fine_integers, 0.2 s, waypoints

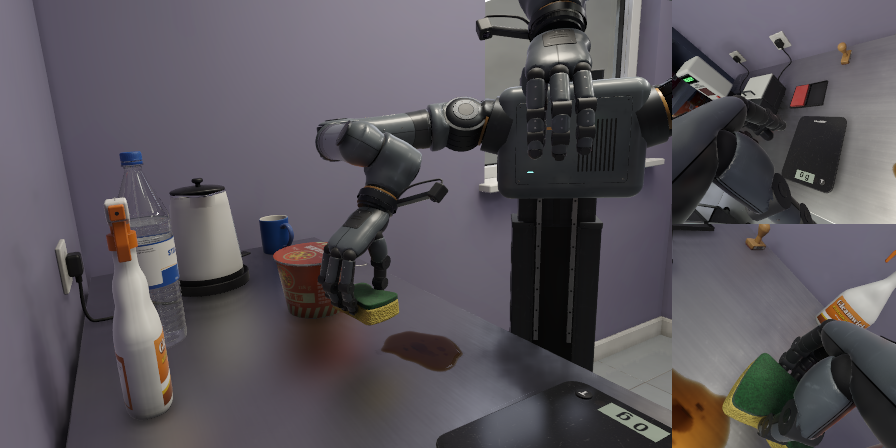R 582 -337 78, 1 0 -100, 87 -50 1, 43, tips 17 11 124, 26 72 125, 6 70 125, -14 66 122. L 600 -93 300, 0 0 -100, -100 0 0, 96, tips 17 13 122, 29 -106 123, 6 -107 125, -18 -107 121. Camera 1204 -143 339, -92 -33 -22, -33 94 -7
58172,-33701,7801,27192,15684,110,4308,1740,1126,12404,2576,7161,12505,560,7007,12503,-1427,6611,12204,59960,-9285,29969,22216,-22203,-18,9600,1684,1263,12196,2906,-10597,12349,560,-10689,12459,-1799,-10703,12099

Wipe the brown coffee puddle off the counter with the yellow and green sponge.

54551,-30133,7780,27256,15731,37,2756,1735,1889,12389,2571,6896,12464,560,6862,12468,-1446,6311,12135,59961,-9284,29970,22223,-22205,5,9600,1684,1263,12196,2906,-10597,12349,560,-10689,12459,-1799,-10703,12099
